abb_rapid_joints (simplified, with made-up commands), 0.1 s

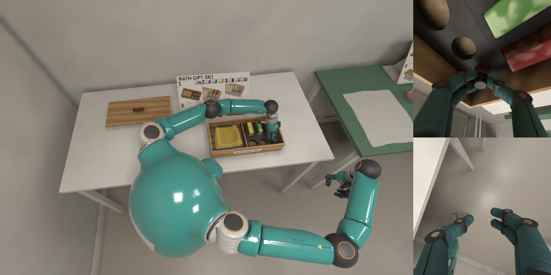R joints 80 74 -61 76 -87 94 -70, 530 -412 175, 1 1 -100, 0 -100 -1, 30, tips 0 -24 145, 12 23 147, -12 23 147. L joints 87 18 -62 45 -95 72 60, 611 -41 65, 9 -33 -94, 94 33 -3, 13, tips 0 15 145, 12 -16 147, -12 -14 146. Torso joints 475. Base. Camera -65 -248 1101, 32 39 -86, 75 -66 -2
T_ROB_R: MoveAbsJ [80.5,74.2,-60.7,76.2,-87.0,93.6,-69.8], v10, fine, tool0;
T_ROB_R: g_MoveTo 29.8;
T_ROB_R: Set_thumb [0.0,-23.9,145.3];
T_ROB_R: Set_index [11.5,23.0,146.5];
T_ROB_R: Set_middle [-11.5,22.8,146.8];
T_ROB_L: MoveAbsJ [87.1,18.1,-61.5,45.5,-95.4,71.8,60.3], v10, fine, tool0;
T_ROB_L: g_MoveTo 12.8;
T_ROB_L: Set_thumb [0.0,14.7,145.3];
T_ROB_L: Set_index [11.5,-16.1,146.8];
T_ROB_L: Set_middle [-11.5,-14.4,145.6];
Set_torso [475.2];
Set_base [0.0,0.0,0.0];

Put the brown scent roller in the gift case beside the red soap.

T_ROB_R: MoveAbsJ [80.5,74.3,-60.7,76.2,-87.0,93.7,-69.7], v20, fine, tool0;
T_ROB_R: g_MoveTo 29.9;
T_ROB_R: Set_thumb [0.0,-24.1,145.2];
T_ROB_R: Set_index [11.5,22.8,146.5];
T_ROB_R: Set_middle [-11.5,22.7,146.9];
T_ROB_L: g_MoveTo 0.0;
T_ROB_L: Set_thumb [0.0,5.0,141.3];
T_ROB_L: Set_index [11.5,-5.7,142.9];
T_ROB_L: Set_middle [-11.5,-6.7,142.9];
Set_base [-0.2,0.0,0.0];
